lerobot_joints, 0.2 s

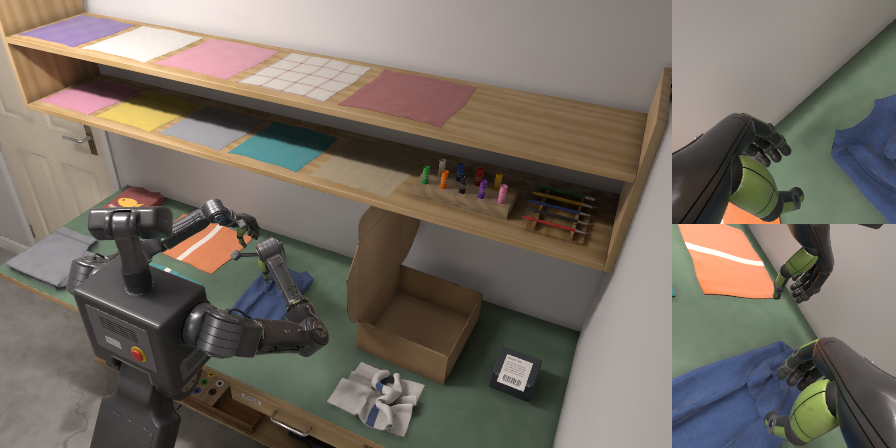R joints 50 21 -48 104 39 -81 21, 513 -19 133, 4 3 -100, 81 58 5, 40, tips 15 19 124, 21 74 125, 4 74 125, -12 75 122, -28 77 109. L joints 57 24 -46 85 34 -75 31, 633 131 142, 8 -4 -100, -98 15 -9, 39, tips 15 -20 124, 21 -74 125, 4 -74 125, -12 -74 122, -28 -76 109. Torso joints 441. Base. Camera -682 -904 1384, 72 38 -58, 46 -89 0
{"right_j1.pos": 49.9, "right_j2.pos": 20.8, "right_j3.pos": -48.3, "right_j4.pos": 103.9, "right_j5.pos": 39.4, "right_j6.pos": -81.2, "right_j7.pos": 21.5, "right_grip.pos": 41, "right_thumb_x.pos": 14.9, "right_thumb_y.pos": 19.4, "right_thumb_z.pos": 124.2, "right_index_x.pos": 21.2, "right_index_y.pos": 73.9, "right_index_z.pos": 125.1, "right_middle_x.pos": 3.8, "right_middle_y.pos": 74.3, "right_middle_z.pos": 125.2, "right_ring_x.pos": -12.3, "right_ring_y.pos": 74.6, "right_ring_z.pos": 121.6, "right_little_x.pos": -28.0, "right_little_y.pos": 76.6, "right_little_z.pos": 108.9, "left_j1.pos": 56.8, "left_j2.pos": 24.5, "left_j3.pos": -45.7, "left_j4.pos": 84.6, "left_j5.pos": 33.9, "left_j6.pos": -75.0, "left_j7.pos": 31.4, "left_grip.pos": 41, "left_thumb_x.pos": 14.8, "left_thumb_y.pos": -19.9, "left_thumb_z.pos": 124.3, "left_index_x.pos": 21.2, "left_index_y.pos": -73.9, "left_index_z.pos": 125.3, "left_middle_x.pos": 4.0, "left_middle_y.pos": -73.8, "left_middle_z.pos": 125.4, "left_ring_x.pos": -12.5, "left_ring_y.pos": -74.3, "left_ring_z.pos": 121.8, "left_little_x.pos": -27.6, "left_little_y.pos": -76.5, "left_little_z.pos": 109.0, "t1.pos": 441.2, "forward.pos": 0.0, "left.pos": 0.0, "turn_left.pos": 0.0}

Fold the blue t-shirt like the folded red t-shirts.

{"right_j1.pos": 50.8, "right_j2.pos": 20.9, "right_j3.pos": -47.3, "right_j4.pos": 97.2, "right_j5.pos": 39.2, "right_j6.pos": -78.4, "right_j7.pos": 19.5, "right_grip.pos": 41, "right_thumb_x.pos": 15.1, "right_thumb_y.pos": 20.0, "right_thumb_z.pos": 124.3, "right_index_x.pos": 21.2, "right_index_y.pos": 74.0, "right_index_z.pos": 125.1, "right_middle_x.pos": 3.8, "right_middle_y.pos": 74.4, "right_middle_z.pos": 125.2, "right_ring_x.pos": -12.3, "right_ring_y.pos": 74.7, "right_ring_z.pos": 121.6, "right_little_x.pos": -27.9, "right_little_y.pos": 76.8, "right_little_z.pos": 108.9, "left_j1.pos": 57.2, "left_j2.pos": 20.3, "left_j3.pos": -47.2, "left_j4.pos": 80.5, "left_j5.pos": 28.8, "left_j6.pos": -75.6, "left_j7.pos": 36.3, "left_grip.pos": 41, "left_thumb_x.pos": 14.9, "left_thumb_y.pos": -19.9, "left_thumb_z.pos": 124.3, "left_index_x.pos": 21.1, "left_index_y.pos": -73.4, "left_index_z.pos": 125.2, "left_middle_x.pos": 4.0, "left_middle_y.pos": -73.5, "left_middle_z.pos": 125.3, "left_ring_x.pos": -12.4, "left_ring_y.pos": -74.0, "left_ring_z.pos": 121.8, "left_little_x.pos": -27.5, "left_little_y.pos": -75.9, "left_little_z.pos": 109.0, "t1.pos": 441.1, "forward.pos": -0.1, "left.pos": -0.2, "turn_left.pos": 0.0}
